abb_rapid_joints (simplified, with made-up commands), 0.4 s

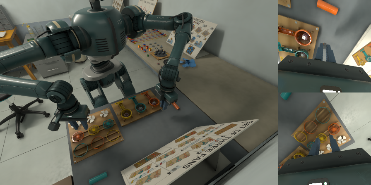R joints 112 84 -122 129 -95 80 -93, 325 -339 92, 0 0 -100, -67 -74 0, 32. L joints 99 13 -115 84 -77 68 145, 483 30 66, 0 -1 -100, 98 -20 0, 11. Torso joints 379. Base. Camera 730 -356 592, -54 48 -69, 67 74 -2
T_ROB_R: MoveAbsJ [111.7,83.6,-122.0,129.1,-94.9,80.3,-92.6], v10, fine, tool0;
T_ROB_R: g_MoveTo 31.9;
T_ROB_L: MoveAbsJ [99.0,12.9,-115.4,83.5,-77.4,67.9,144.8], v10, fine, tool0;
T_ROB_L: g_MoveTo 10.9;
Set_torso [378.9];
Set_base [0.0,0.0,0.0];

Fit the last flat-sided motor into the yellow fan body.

T_ROB_L: MoveAbsJ [99.7,2.5,-113.6,87.7,-78.2,67.5,158.0], v300, fine, tool0;
T_ROB_L: g_MoveTo 0.0;
